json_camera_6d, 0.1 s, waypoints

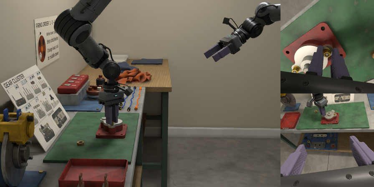R 299 -157 1659, -82 57 -2, -17 -21 96, 94. L -115 109 1613, 0 97 24, -73 16 -67, 20. Camera 566, 0 -97 -23
{"right": {"position": [0.299, -0.157, 1.659], "rotation": [-0.543, -0.794, -0.273, -0.172, -0.213, 0.962], "gripper": 0.094}, "left": {"position": [-0.115, 0.109, 1.613], "rotation": [0.687, 0.174, -0.705, -0.726, 0.164, -0.667], "gripper": 0.020}}

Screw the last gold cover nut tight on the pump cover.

{"right": {"position": [0.299, -0.157, 1.659], "rotation": [-0.544, -0.794, -0.273, -0.172, -0.213, 0.962], "gripper": 0.094}, "left": {"position": [-0.115, 0.108, 1.614], "rotation": [0.655, 0.181, -0.734, -0.756, 0.157, -0.636], "gripper": 0.000}}
